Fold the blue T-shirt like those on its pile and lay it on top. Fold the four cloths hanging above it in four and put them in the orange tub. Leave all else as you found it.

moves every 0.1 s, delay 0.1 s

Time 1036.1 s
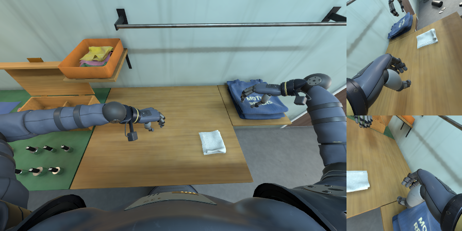C554 R596609351482598507424482562038t515520624i521573626m504574625r488573622l472576609e622591260 L478621321509599505414510451031t515476625i521431626m504430625r487430622l472427610e376564283 E497554

R516492518502509500500t500500501m500498500
R511495512501506500500t500498500
R506497507
hold
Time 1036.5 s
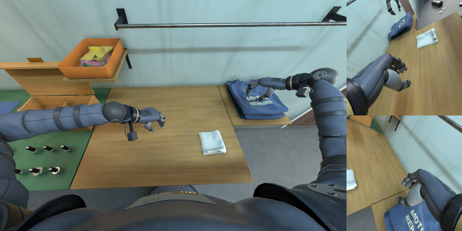C554 R603606358483598510431481570036t515521625i521572626m504573625r488573622l472576609e621589264 L478621321509599505414510451031t515476625i521431626m504430625r487430622l472427610e376564283 E497554

hold
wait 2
B500500499
B500500489
B500500472
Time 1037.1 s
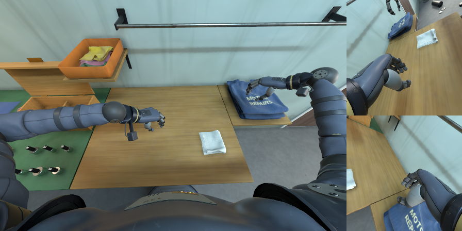C554 R603606358483598511431481570037t515521625i521573626m504572625r488573622l472576609e621589265 L478621321509599505414510451031t515476625i521431626m504430625r487430622l472427610e376564283 E497554

R501500499500501500500 B500500458
R503501498 L503500499 B500500456
B500500467
R499500500 B500500485
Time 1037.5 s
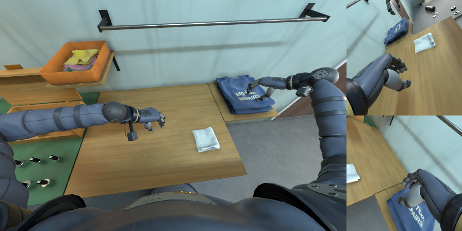C554 R603606358483598511432481571037t515521625i521572626m504572625r488573622l472576609e622589263 L478621320509599505414510451031t515476625i521431626m504430625r487430622l472427610e377564284 E497554

R496499501 L497500500
hold
hold
L501499500
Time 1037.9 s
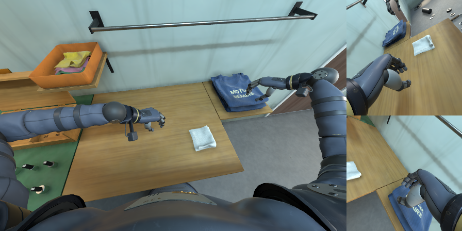C554 R603606358483598511432481571037t515521625i521572626m504572625r488573622l472576609e622589264 L478621320509599505414510451031t515476625i521431626m504430625r487430622l472427610e377564283 E497554

hold
hold
hold
L507501501500501500500
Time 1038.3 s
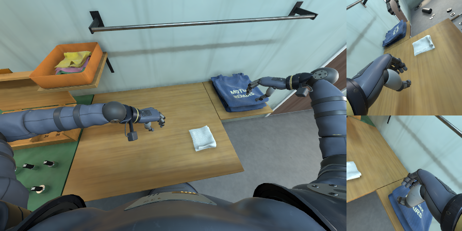C554 R603606358483598511432481571037t515521625i521572626m504572625r488573622l472576609e621589264 L478621320509599505414510451031t515476625i521431626m504430625r487430622l472427610e376564283 E497554

L518501501499503501500l500501500
L529503502499505502500
L536504503499506503500
L539506503499507502500
